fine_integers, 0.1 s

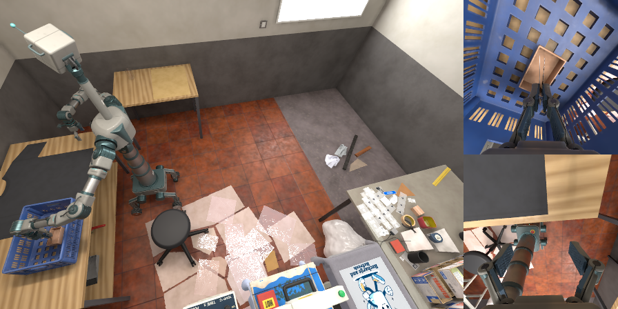R 350 -161 705, 0 3 -100, 2 -100 -3, 96. L 467 574 606, -2 0 -100, -89 -46 2, 5. Base. Camera -573 1063 2041, -15 -53 -84, -98 20 5
35012,-16082,70521,-31128,-258,-65,9582,46658,57380,60641,26774,-16229,-228,549,0,0,0

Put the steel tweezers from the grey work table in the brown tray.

34973,-16071,70537,-31127,-261,-69,9581,46561,57416,58229,26815,-16243,-171,0,6,3,-3
